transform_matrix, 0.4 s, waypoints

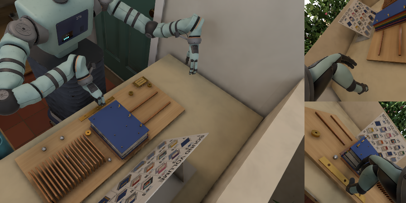R 425 -163 65, 0 -1 -100, 99 -12 0, 14, tips 14 20 90, 14 57 91, 5 36 62. L 667 228 168, 0 0 -100, -73 68 0, 60, tips 13 -3 104, 18 -76 105, 4 -76 105. Base. Camera 913 -549 858, -30 55 -78, 81 58 10
right matrix: 0.115 0.993 -0.001 0.425 0.993 -0.115 -0.007 -0.163 -0.007 -0.001 -1.000 0.065; gripper: 0.014; thumb: 0.014 0.020 0.090; index: 0.014 0.057 0.091; middle: 0.005 0.036 0.062
left matrix: -0.683 -0.730 0.001 0.667 -0.730 0.683 -0.001 0.228 0.000 -0.002 -1.000 0.168; gripper: 0.060; thumb: 0.013 -0.003 0.104; index: 0.018 -0.076 0.105; middle: 0.004 -0.076 0.105
base: 0.000 0.000 0.000

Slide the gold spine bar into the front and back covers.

right matrix: 0.115 0.993 -0.001 0.424 0.993 -0.115 -0.005 -0.163 -0.005 -0.001 -1.000 0.012; gripper: 0.017; thumb: 0.014 0.019 0.091; index: 0.014 0.060 0.092; middle: 0.005 0.037 0.062
left matrix: -0.683 -0.730 0.001 0.667 -0.730 0.683 -0.001 0.227 0.000 -0.001 -1.000 0.168; thumb: 0.013 -0.004 0.104
